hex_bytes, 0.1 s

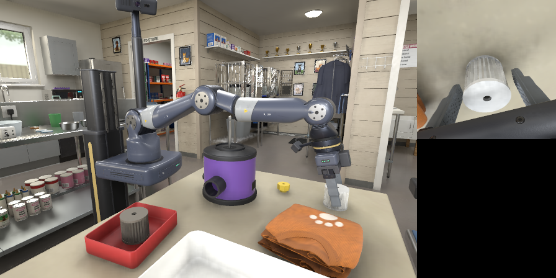R 333 268 544, 22 96 -15, 56 0 83, 74. Base. Camera 299, 0 21 98, 100 1 0

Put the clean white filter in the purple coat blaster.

8028047FF7FA8077E4626800800800
